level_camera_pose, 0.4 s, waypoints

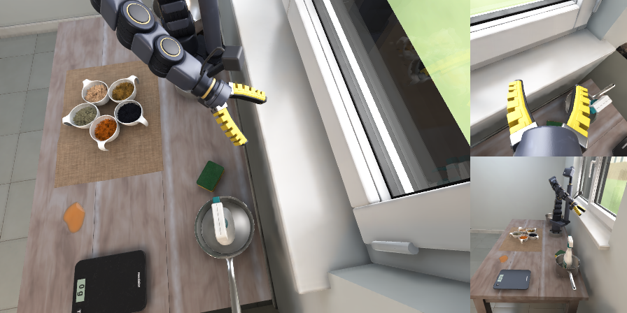R 23 363 204, 77 55 -31, -40 4 -92, 68. Camera 775, -1 94 34, 100 2 0
R506591301577555469460504408068

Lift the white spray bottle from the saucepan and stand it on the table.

R499599292564559451438503422066
